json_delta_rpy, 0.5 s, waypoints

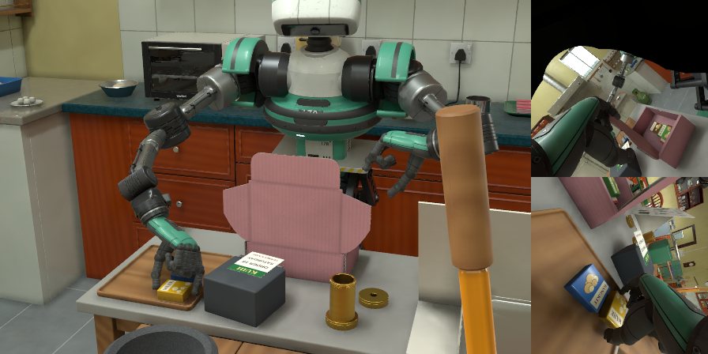R 692 -123 25, 41 1 -91, -3 100 0, 46, tips 15 5 124, 14 89 126, 6 44 74, -10 40 66, -21 39 59. L 533 248 238, -3 -54 -84, 45 75 -49, 38, tips 15 -10 125, 15 -83 126, 6 -43 74, -10 -40 66, -21 -39 60. Base. Camera 1754 433 655, -90 -31 -32, -32 95 -1

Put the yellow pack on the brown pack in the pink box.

{"right": {"position": {"x": -0.2, "y": 0.7, "z": 0.3}, "rotation": {"roll": 0.0, "pitch": -0.1, "yaw": 0.0}, "grip": 0.33, "thumb": {"thumb_x": 1.1, "thumb_y": 10.8, "thumb_z": -0.4}, "index": {"index_x": 0.2, "index_y": -10.2, "index_z": 0.0}, "middle": {"middle_x": 0.0, "middle_y": 0.0, "middle_z": -0.9}, "ring": {"ring_x": -0.1, "ring_y": 0.0, "ring_z": -0.5}, "little": {"little_x": -0.3, "little_y": 0.5, "little_z": -0.2}}, "left": {"position": {"x": -0.2, "y": 0.1, "z": 0.1}, "thumb": {"thumb_x": -0.5, "thumb_y": 0.0, "thumb_z": 0.0}, "index": {"index_x": 0.0, "index_y": 0.4, "index_z": 0.0}, "middle": {"middle_x": 0.2, "middle_y": 0.1, "middle_z": 0.6}, "ring": {"ring_x": -0.1, "ring_y": 0.5, "ring_z": -0.2}, "little": {"little_x": 0.5, "little_y": 0.0, "little_z": 0.4}}, "base": {"forward": 0.1, "left": -0.1, "turn_left": 0.0}}
